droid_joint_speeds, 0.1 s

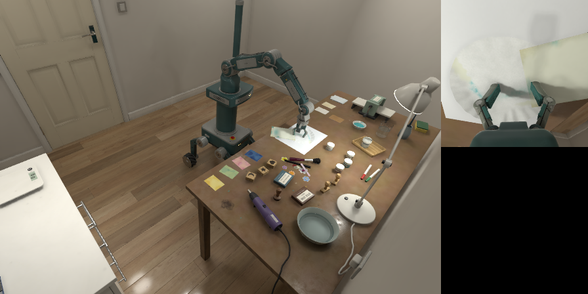R joints 5 59 72 0 48 69, 646 -54 4, 1 0 -100, -96 -27 -1, 58. Base. Camera 1070 -1333 946, -49 58 -65, 75 66 3

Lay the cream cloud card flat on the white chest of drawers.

[0.00, -0.19, 0.09, 0.00, 0.10, 0.00, 0.20, 0.000, 0.000, 0.00]
